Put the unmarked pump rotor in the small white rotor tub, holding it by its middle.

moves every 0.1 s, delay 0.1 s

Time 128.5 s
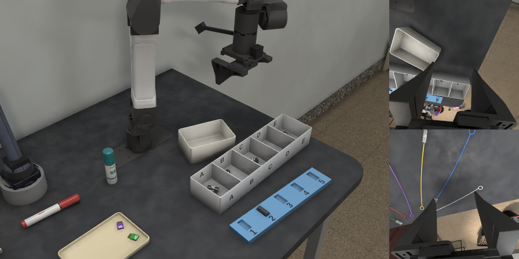C536 R419658316499600502570499571075 L524646507500600501569499572075

hold
L502500495500500499500
L504500487500500497500
L507501473500500496500
L510504457499501496495
L511509443499500498500
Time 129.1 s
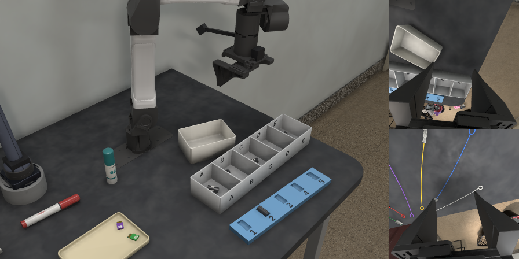C536 R419658316499600502570499571075 L525647502501600501571499570070

L511515434498499501494
L512517428498498501500
L515517425498497501494
L517518424498496500500
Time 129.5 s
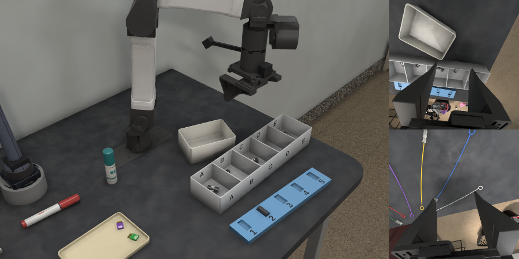C536 R419658316499600502570499571075 L528650482500600500575500566058

L518516424498496498493
L519513425498496497500
L517513425498496497494
L513514427499496500500
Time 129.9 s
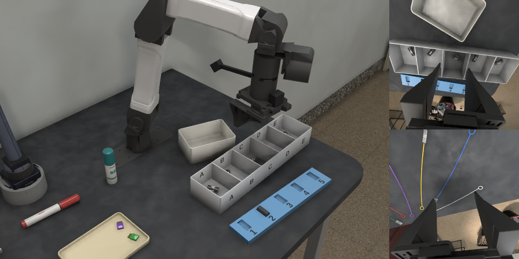C536 R419658316499600502570499571075 L532654460501600499576500565045

L507514430500496502494
L505515431501497504500
L506515430501497503495
L510519428500497502500
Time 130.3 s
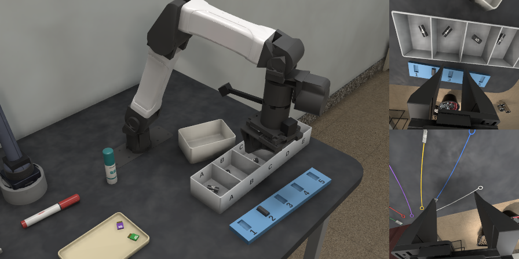C536 R419658316499600502570499571075 L535658439500600499577501564034

L513525427499497499500
L509533438499497500500
L500540456500497502500
L495540474501497503500
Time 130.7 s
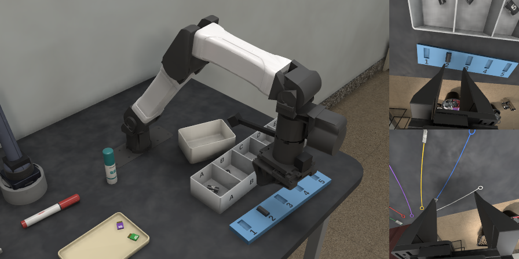C536 R419658316499600502570499571075 L539664421501600498577500564034

L496534487
L498526494
L499519497
hold
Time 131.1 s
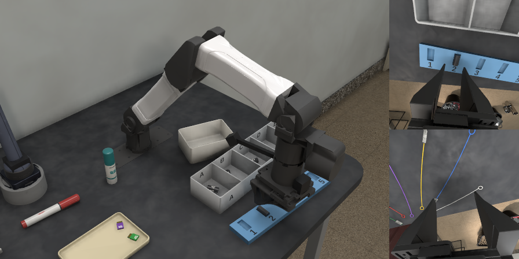C536 R418658316499600502570499571075 L538672417500600499576501565034

L500512498501499501500
hold
hold
L500509502501500500500
L504506504499500497497
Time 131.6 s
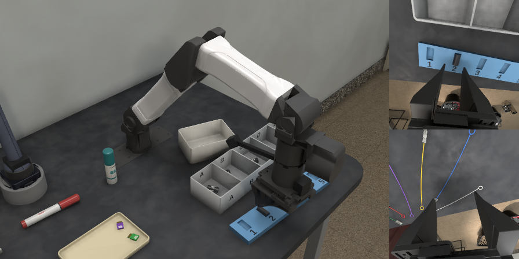C536 R419658316499600502570499571075 L538673417500600498576501565034

L505509506499501496500
L507513506498501495500
L509514504
L510515502498501495496
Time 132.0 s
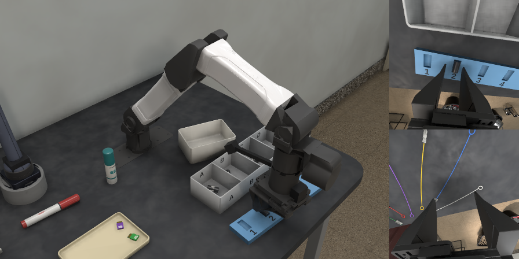C536 R419658316499600502570499571075 L537678418499600500576501565031

L510515501498501496500
L509514500499501497500
L506513500500501498500
L506513501500501498483
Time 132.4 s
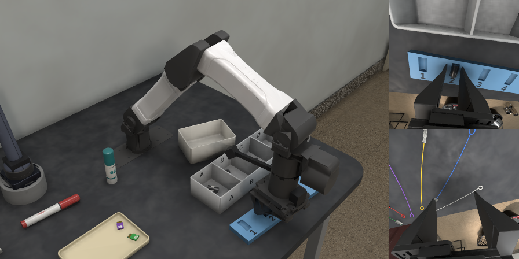C536 R419658316499600502570499571075 L538681419500600499576500565027

hold
hold
hold
L505513501500501499496
hold
hold
L500500500500500500500
hold
hold
hold
L500500500
hold
hold
hold
L500500500
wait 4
L500500500500500500510
L500500500500500500509
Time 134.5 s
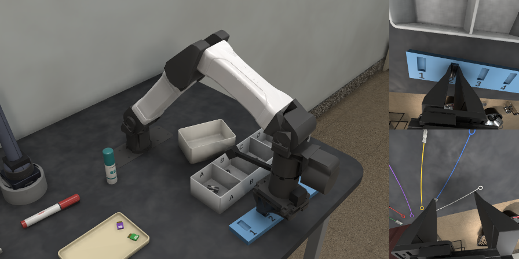C536 R419658316499600502570499571075 L538681419501600499577500564013

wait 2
L502500498499500499500
L507499493497500497500
L507500491
L505503492
L503506493498500499500
L501508495
L500510496499500500500
L498511497
L498512498500500501488
hold
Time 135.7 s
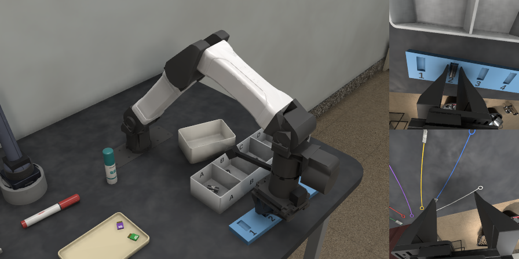C536 R419658316499600502570499571075 L538681418501600499577500564022

hold
hold
hold
L498512498500500500496
hold
hold
L500500500
hold
hold
hold
L500500500
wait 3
L500500500500500500512
hold
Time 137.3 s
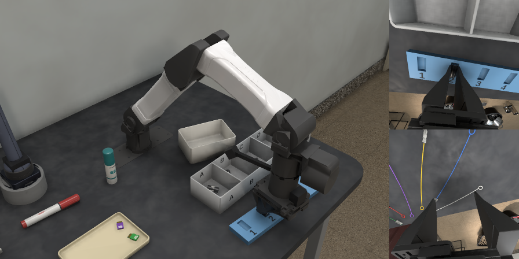C536 R419658316499600502570499571075 L538681418501600499577500564015

hold
L498497499500500501500
L496493499501500502500
L496490498
L497490497501500502500
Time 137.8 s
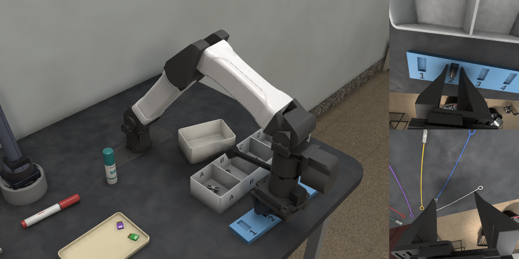C536 R419658316499600502570499571075 L537680419500600500577500564025

L500495496
L501505496500499501500
L501511496
L501515496
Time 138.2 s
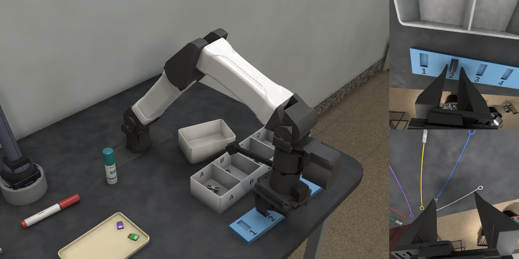C536 R418658316499600502570499571075 L538678418501600499577500564025

hold
L500513497
hold
hold
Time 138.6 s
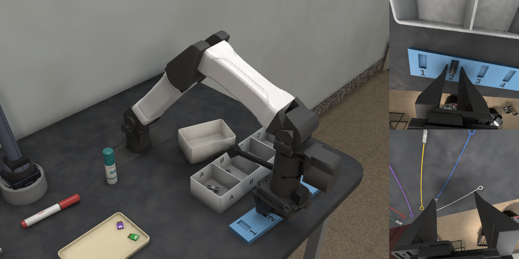C536 R418658316499600502570499571075 L538680418501600499577500564025

L499509498
L499511497
L500514496
L499515497
L499516497
hold
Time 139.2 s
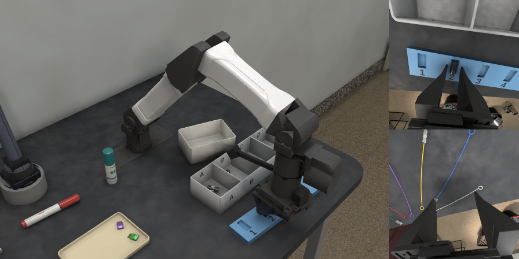C536 R419658316499600502570499571075 L539681417501600499577500564025

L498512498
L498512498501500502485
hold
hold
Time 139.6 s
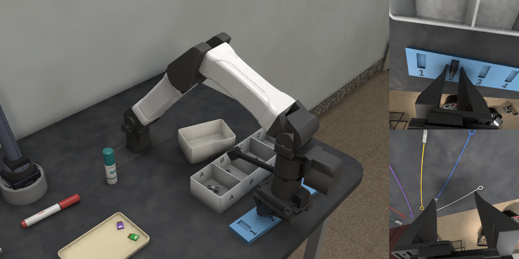C536 R418658316499600502570499571075 L539681417501600499577500564013

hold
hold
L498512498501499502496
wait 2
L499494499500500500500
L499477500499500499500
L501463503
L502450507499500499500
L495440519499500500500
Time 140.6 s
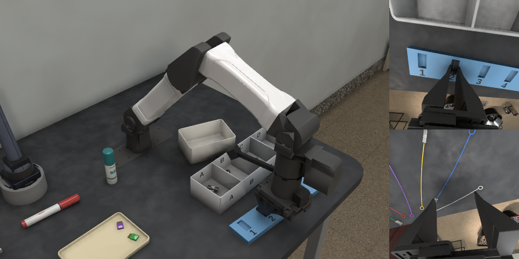C536 R419658316499600502570499571075 L539678417500600499576500565013

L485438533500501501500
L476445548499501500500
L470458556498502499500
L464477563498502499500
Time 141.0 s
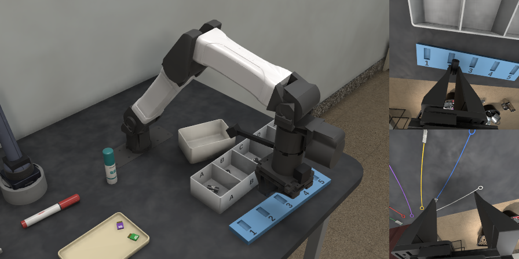C536 R418658316499600502570499571075 L537663425502600498576500565014

L463492565498503500500
L465499564
L468501563497504497500
L471500563
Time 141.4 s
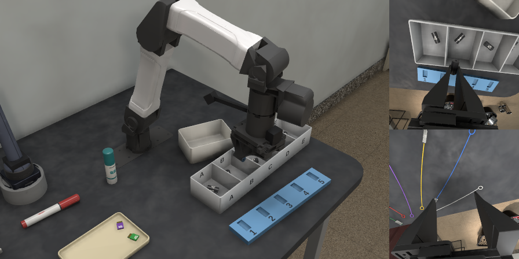C536 R418658316499600502570499571075 L525660443500600499576501565013

L472499564497505496500
L469500564498505498500
L467502563499506501500
L472505554499507500500
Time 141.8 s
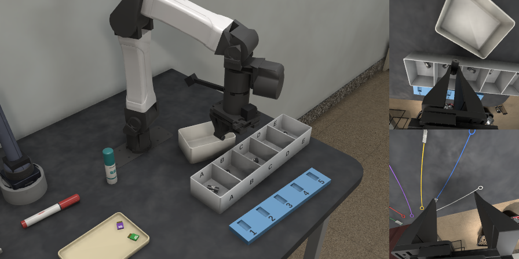C536 R418658316499600502570499571075 L514660466502600498575500566013

L481507544499507498500
L488509530498507497500
L494510519498507497500
L499509509
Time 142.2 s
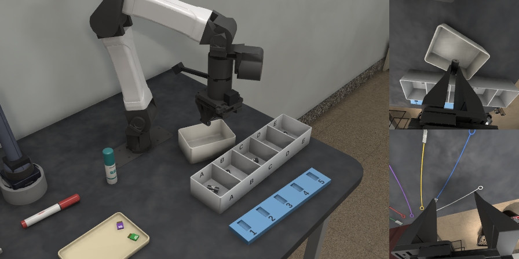C536 R418658316499600502570499571075 L508662479502600498577500564013

hold
hold
hold
L501507501501502500500
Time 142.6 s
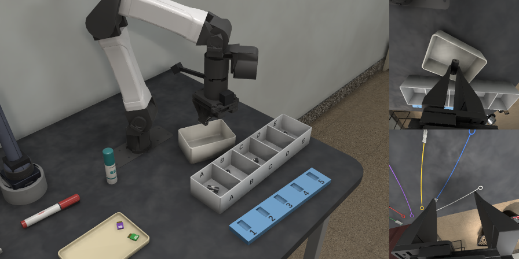C536 R419658316499600502570499571075 L508663481503600497579499561013

L501514503503502502500
L501523504
L502531505504502503500
L503535504504501501500
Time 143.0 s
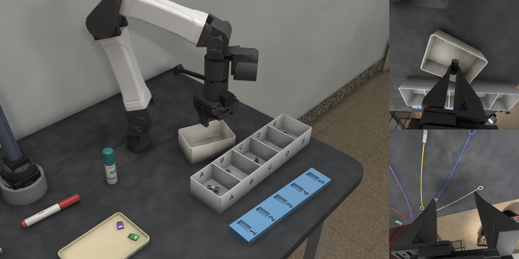C536 R418658316499600502570499571075 L507666481502600498580500561013

L504535503504500500500
L505532502503499498500
L506530501
L506525500
